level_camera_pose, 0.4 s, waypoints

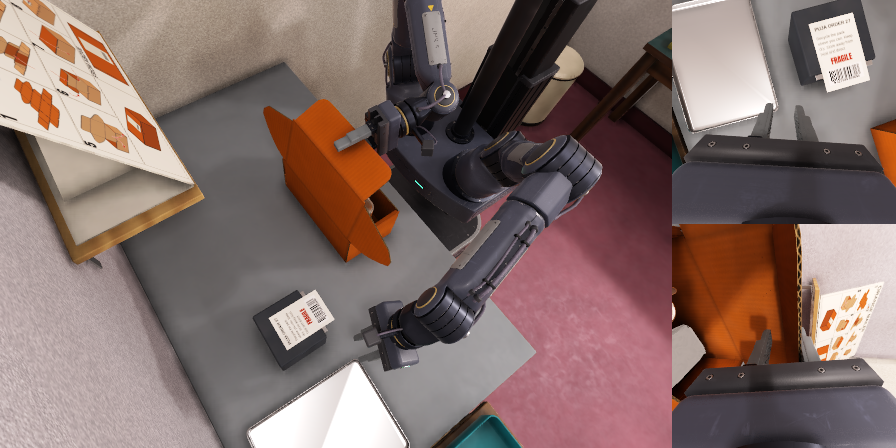R 44 627 468, -87 17 -46, -14 -99 -10, 35. L 93 780 112, -46 88 -10, -22 0 98, 30. Base. Camera 1685, 5 90 44, 100 -5 0
R511657367413517454486401490035 L523695278454588490478500598030 B500500500

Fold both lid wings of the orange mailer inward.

R507653365425555462455417468035 L533677291448585509521503598030
